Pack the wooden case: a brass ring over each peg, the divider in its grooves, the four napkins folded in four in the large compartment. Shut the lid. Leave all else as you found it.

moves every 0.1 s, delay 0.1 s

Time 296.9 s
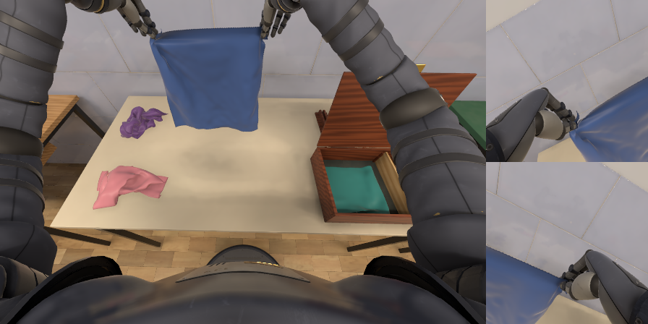C558 R514552391480592535508466594000t515543624i522550626m506547625r488547622l472549609e582558316 L435552392523591534499535406000t517462625i522450626m506452626r487453621l472451609e389564297 E500557

hold
hold
hold
hold
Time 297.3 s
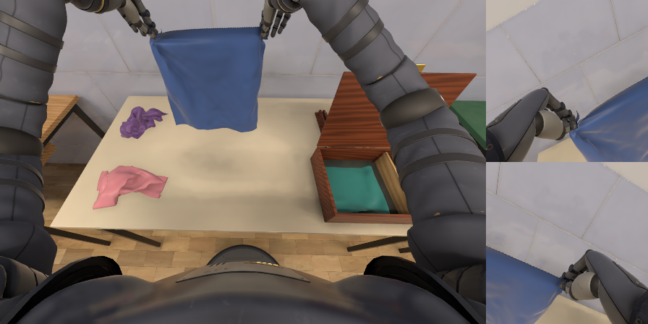C558 R514552391480592535508466594000t515543624i522550626m506547625r488547622l472549609e582558316 L435552392523591534499535406000t517462625i522450626m506452626r487453621l472451609e389564297 E500557

hold
hold
hold
hold
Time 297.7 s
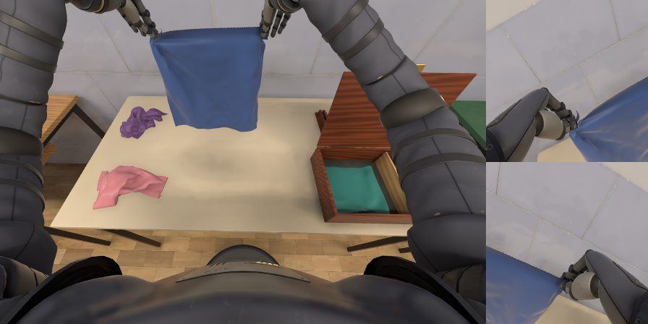C558 R514552391480592535508466594000t515543624i522550626m506547625r488547622l472549609e582558316 L435552392523591534499535406000t517462625i522450626m506452626r487453621l472451609e389564297 E500557

hold
hold
hold
hold
